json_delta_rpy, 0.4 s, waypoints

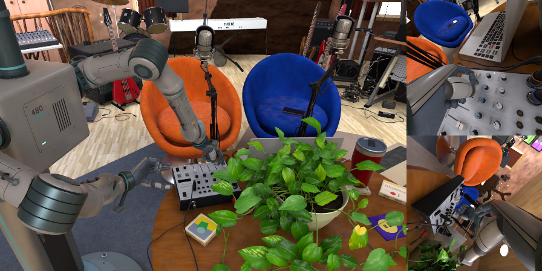R 373 169 166, 90 41 -18, -42 91 -3, 93, tips 15 -10 122, 24 104 119, 6 105 123, -8 31 78, -18 32 70. L 478 374 68, 13 -23 -96, -26 -95 19, 0, tips 32 -78 95, 29 -110 116, 6 -29 74, -8 -26 69, -19 -29 64. Camera 718 -512 797, -26 81 -53, 95 31 0

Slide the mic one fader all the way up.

{"right": {"position": {"x": 0.0, "y": -0.4, "z": 0.2}, "rotation": {"roll": 0.0, "pitch": 0.1, "yaw": 0.1}, "thumb": {"thumb_x": 0.1, "thumb_y": 0.1, "thumb_z": 0.0}, "index": {"index_x": -0.1, "index_y": -0.5, "index_z": 0.5}, "middle": {"middle_x": -0.1, "middle_y": 0.2, "middle_z": 0.0}, "ring": {"ring_x": 0.0, "ring_y": -0.1, "ring_z": -0.4}, "little": {"little_x": 0.3, "little_y": 0.0, "little_z": 0.9}}, "left": {"position": {"x": -8.7, "y": 1.3, "z": 49.4}, "rotation": {"roll": 0.2, "pitch": -0.1, "yaw": -0.4}, "thumb": {"thumb_x": 0.8, "thumb_y": 0.3, "thumb_z": 0.2}, "index": {"index_x": 0.4, "index_y": -0.2, "index_z": -0.1}, "middle": {"middle_x": 0.0, "middle_y": 0.0, "middle_z": -0.1}, "ring": {"ring_x": -0.1, "ring_y": 0.3, "ring_z": -0.3}, "little": {"little_x": 0.4, "little_y": -0.2, "little_z": 0.1}}}
